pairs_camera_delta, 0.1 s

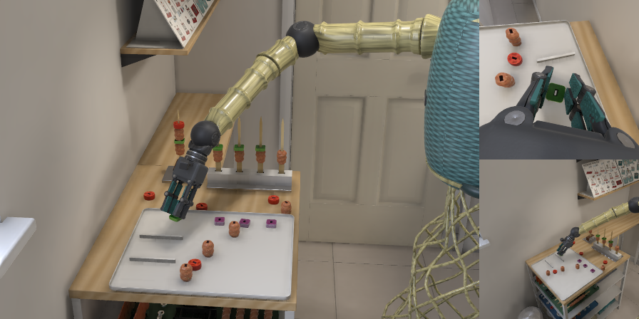R -186 142 1874, -38 92 -11, -80 -27 54, 33. Base. Camera 1049, 0 -90 -43

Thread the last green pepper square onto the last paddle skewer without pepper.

position x=+33 y=-41 z=+22 rotation rx=-0.2 ry=+5.9 rz=+2.0 grip=-10 | base forward=+0 left=+0 turn_left=+0.0
